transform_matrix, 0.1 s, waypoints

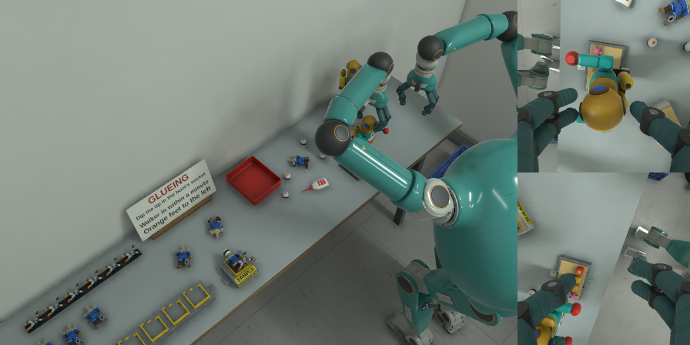R 397 -13 240, 0 -2 -100, -88 -47 1, 58, tips 0 -38 146, 12 37 146, -12 37 147. L 438 138 224, 0 0 -100, 97 23 0, 54, tips 0 36 145, 12 -35 146, -12 -35 147. Base. Camera -356 1027 1475, 52 -31 -80, -54 -84 -3
right matrix: 0.468 -0.884 0.001 0.397 -0.883 -0.468 -0.016 -0.013 0.014 0.007 -1.000 0.240; gripper: 0.058; thumb: 0.000 -0.038 0.146; index: 0.012 0.037 0.146; middle: -0.012 0.037 0.147
left matrix: -0.226 0.974 -0.001 0.438 0.974 0.226 -0.001 0.138 -0.001 -0.001 -1.000 0.224; gripper: 0.054; thumb: 0.000 0.036 0.145; index: 0.012 -0.035 0.146; middle: -0.012 -0.035 0.147
base: 0.000 0.000 0.000

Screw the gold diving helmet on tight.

right matrix: 0.469 -0.883 0.000 0.397 -0.883 -0.469 -0.015 -0.012 0.014 0.008 -1.000 0.240; index: 0.012 0.036 0.146; middle: -0.012 0.036 0.147
left matrix: -0.794 0.609 0.001 0.438 0.609 0.794 -0.002 0.139 -0.002 -0.001 -1.000 0.224; gripper: 0.055; index: 0.012 -0.035 0.147
